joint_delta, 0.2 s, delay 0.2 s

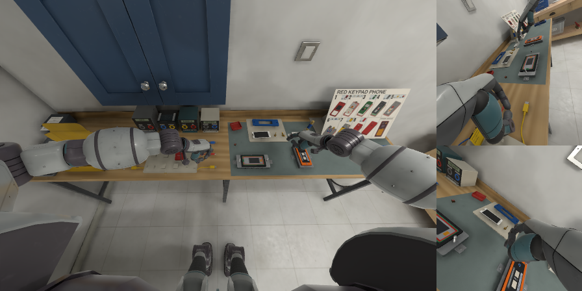R joints 14 71 -29 113 44 -44 31, 544 -413 95, -1 0 -100, 98 18 -1, 0, tips 44 96 117, 40 136 150, 7 50 80. L joints 61 55 -88 119 43 -40 30, 485 92 71, -7 -6 -100, -68 73 0, 0, tips 24 -45 133, 27 -69 136, 9 -54 88. Torso joints 561. Base. Head 2 56. Camera 111 2 759, 56 2 -83, 3 -100 0

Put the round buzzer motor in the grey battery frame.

R500501501501500501501501t500500500i500499500m500500500 L588401451436654508334500t500499499i500501499m500500501 B500500500 E499500
